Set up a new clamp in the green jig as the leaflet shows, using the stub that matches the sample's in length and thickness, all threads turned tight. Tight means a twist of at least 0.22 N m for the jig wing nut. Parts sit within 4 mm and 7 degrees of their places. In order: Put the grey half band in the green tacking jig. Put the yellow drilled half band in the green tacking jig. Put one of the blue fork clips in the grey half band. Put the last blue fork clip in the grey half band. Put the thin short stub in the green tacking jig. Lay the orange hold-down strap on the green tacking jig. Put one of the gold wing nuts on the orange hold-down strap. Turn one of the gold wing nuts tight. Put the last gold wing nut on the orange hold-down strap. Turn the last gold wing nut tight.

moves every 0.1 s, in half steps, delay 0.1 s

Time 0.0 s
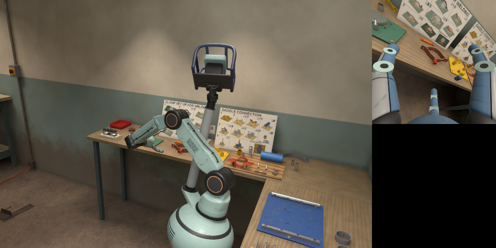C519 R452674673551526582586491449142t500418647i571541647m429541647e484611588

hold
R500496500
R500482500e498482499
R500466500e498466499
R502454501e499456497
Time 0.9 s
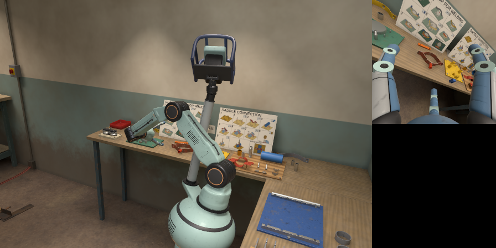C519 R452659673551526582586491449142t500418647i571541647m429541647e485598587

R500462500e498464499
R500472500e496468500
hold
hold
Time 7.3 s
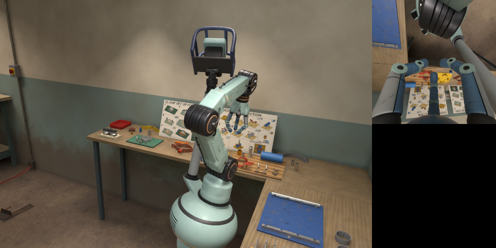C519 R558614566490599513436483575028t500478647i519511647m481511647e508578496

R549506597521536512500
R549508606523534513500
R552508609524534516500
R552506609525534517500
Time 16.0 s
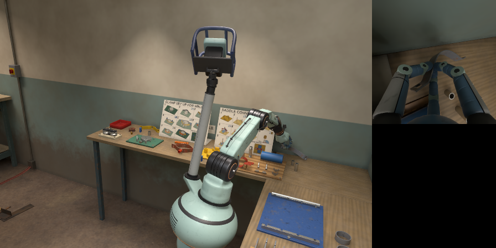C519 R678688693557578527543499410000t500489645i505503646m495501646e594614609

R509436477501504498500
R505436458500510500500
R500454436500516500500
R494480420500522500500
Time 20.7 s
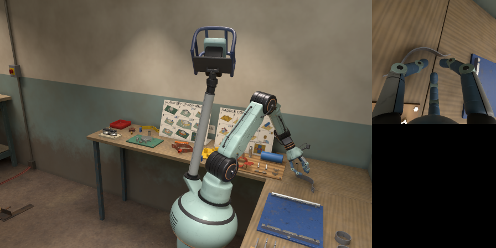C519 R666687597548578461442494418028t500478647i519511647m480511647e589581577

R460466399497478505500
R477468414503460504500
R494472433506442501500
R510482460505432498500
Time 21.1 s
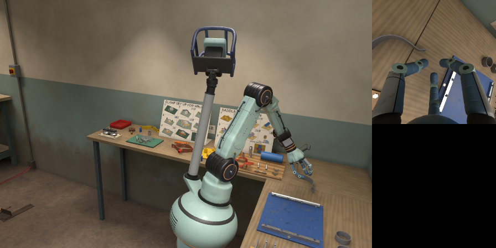C519 R661680578556579478469495405028t500478647i519511647m480511647e575568560

R524490483505430498500
R525496499504444500500
R522498506503460499500
R521498508501464498500
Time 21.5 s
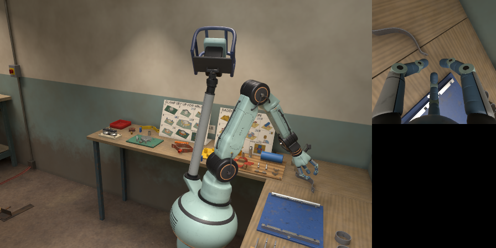C519 R666679578561579505512498401028t500478647i519511647m480511647e572566554

R519498507502466501500
R519500507502468501500
R521502508501470498500
R520502510502470496500
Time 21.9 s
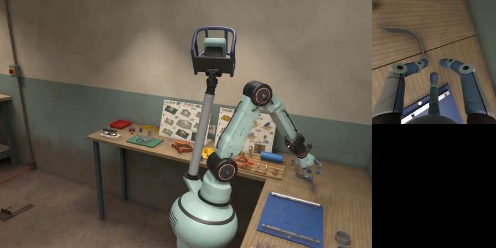C519 R670679580557580520536498407028t500478647i519511647m480511647e576567553

R520502510504470497500
R520502510504470497500
R526506515501460498500
R538516527503438499500
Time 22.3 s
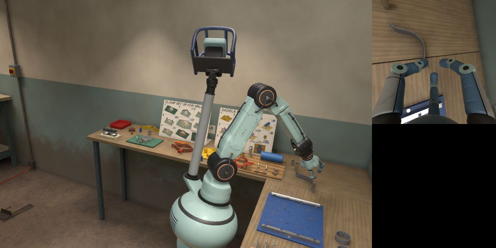C519 R674680583551578536559498419028t500478647i519511647m480511647e582570552

R546528538504426497500
R545540541504430497500
R533542542504446500500
R521536535504464500500
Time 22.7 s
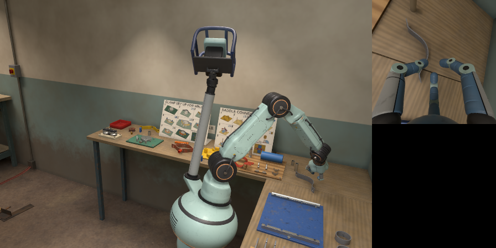C519 R682688592528577558590499457028t500478647i519511647m480511647e600582551

R513524524503478499500
R506512512
hold
R500500500
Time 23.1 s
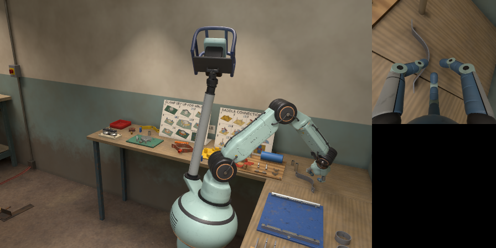C519 R684691595522576561594499467028t500478647i519511647m480511647e605586552

hold
R499510502
R496534505500502500500
R495552506
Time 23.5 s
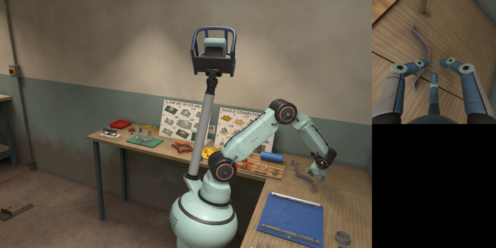C519 R684694596523576561594499466028t500478647i519511647m480511647e606588552

R498550508499502502500
R501540507
R502528505
R501520503
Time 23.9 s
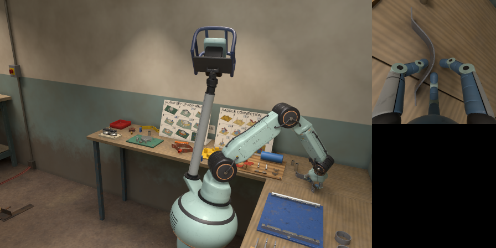C519 R683703597522577560594500465028t500478647i519511647m480511647e610592554

hold
hold
hold
Rt500505500i495497500m505497500
hold
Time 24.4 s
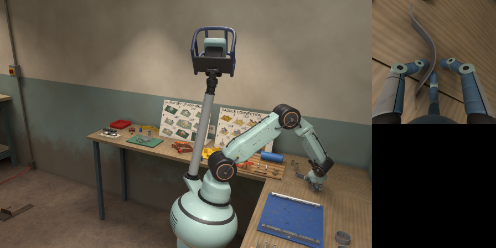C519 R684705598523577560594500465026t500479647i518511647m481511647e611593554

Rt500505500i495497500m505497500
Rt500505500i495497500m505497500
Rt500505500i495497500m505497500
Rt500505500i495497500m505497500
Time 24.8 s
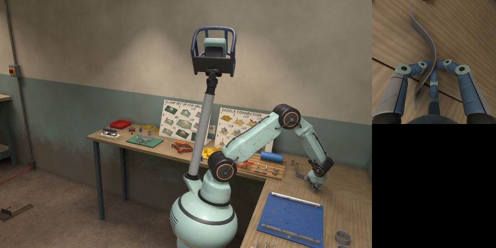C519 R684705598523577560594500465012t500486647i512507647m488507647e611593554

Rt500505500i495497500m505497500
Rt500501500i495497500m505497500
Ri494497499m506497499
Rt500505498i495497497m505497497
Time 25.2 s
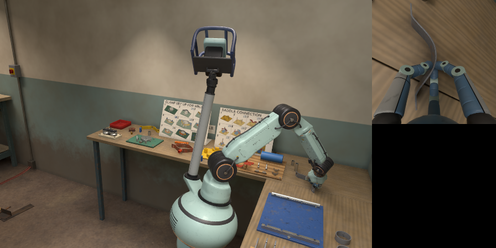C519 R684704598523577560594500465003t500488647i507504648m493505648e611593554

Rt500515492i486491489m514491489
Rt500522488i476486480m524486480
R500498500t500523485i473484476m527484476
R500490500m526484478
R500478500t500522486
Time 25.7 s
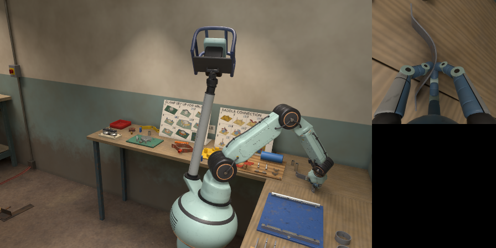C519 R684704598523577560594500465000t500491646i505504646m495504646e611593554

R500468500
R500454500
R500436500
R498424499
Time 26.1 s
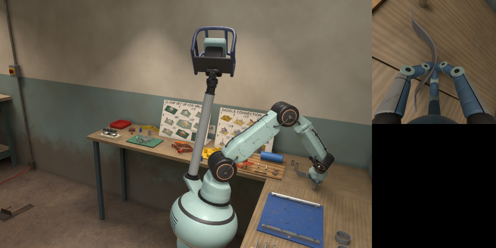C519 R684696598523577560594500465000t500491646i505504646m495504646e606587553

R498432499
R500450500
R500476500
hold
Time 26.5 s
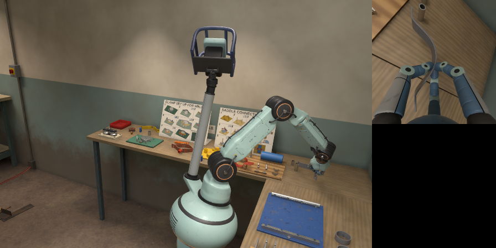C519 R683683597523577560594500465000t500491646i505504646m495504646e601583553

hold
R490498475502498501500
R475494446504494502500
R464490423503492504500
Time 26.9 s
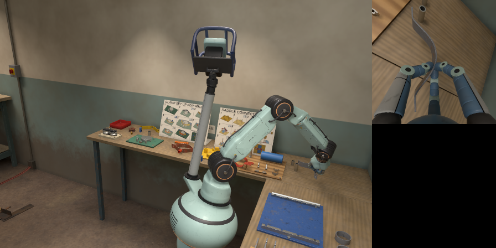C519 R682683594522576561594500466000t500491646i505504646m495504646e600581550

R459488409503492504500
R455490403503492504500
R455490401502490505500
R455490401502490505500
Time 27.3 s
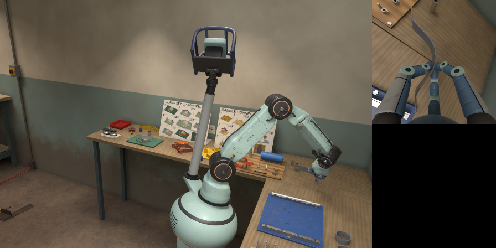C519 R672681574517575564596503472000t500491646i505504646m495504646e596578542

R456490406502490505500
R461490419502492505500
R471492435501494503500
R484496464501496503500
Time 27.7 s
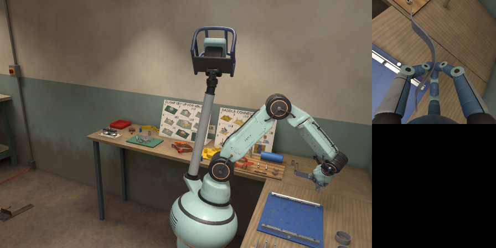C519 R663678555511575566597506477000t500491646i505504646m495504646e593577535

R494500488
hold
hold
hold
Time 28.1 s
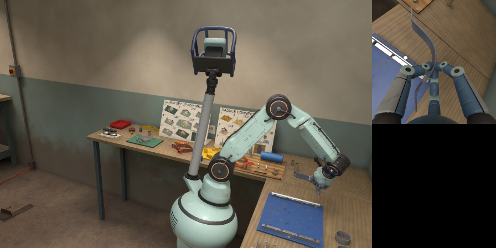C519 R662678552509575566597507479000t500491646i505504646m495504646e593577534

B499502501
B497505503
B495508505
B493511507
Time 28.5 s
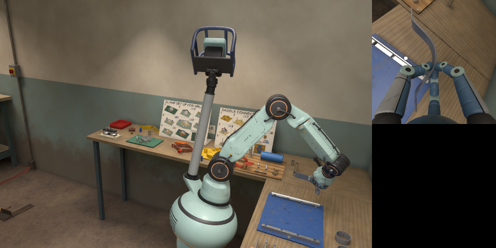C519 R661678554509575566598507479000t500491646i505504646m495504646e592577536

B492515509
B490518511
B488521513
B486523515
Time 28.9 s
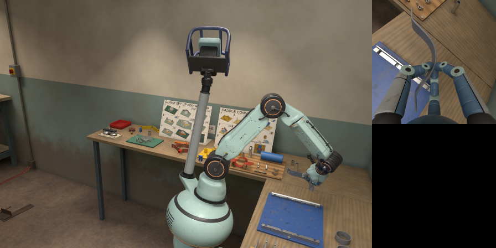C519 R655678563507575566598507482000t500491646i505504646m495504646e586577544

B485526516
B483529518
B482531519
B481532520
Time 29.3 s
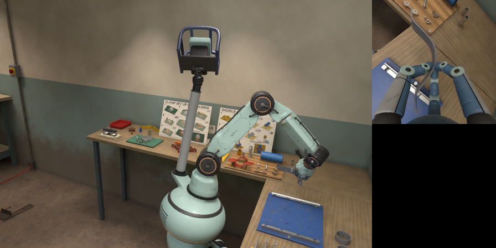C519 R644678578503575566599507487000t500491646i505504646m495504646e576577556

B480534521
B479536522
B479536523
B478538524
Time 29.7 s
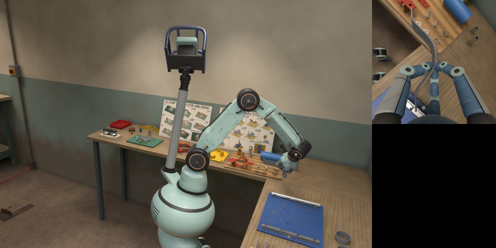C519 R629678596499575566600507494000t500491646i505504646m495504646e562577570

B477538524
B477538524
B477538524
B478538524
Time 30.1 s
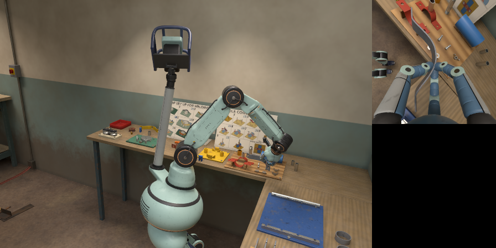C519 R610678615494575566600507501000t500491646i505504646m495504646e546577584

B478537523
B479536522
B479535522
B480533521
